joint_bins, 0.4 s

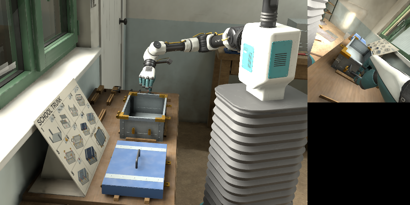R joints -1 72 102 120 -63 -68, 403 -358 118, 10 26 -96, 36 89 28, 0, tips 15 36 124, 16 57 127, 6 44 66, -10 38 59, -21 38 54. Torso joints 311. Base. Camera 876 1268 765, -27 -88 -38, -96 28 4

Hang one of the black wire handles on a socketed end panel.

129 121 122 129 124 121 0 128 128 128 128 128 128 128 128 128 128 128 128 128 128 128 128 128 128 128
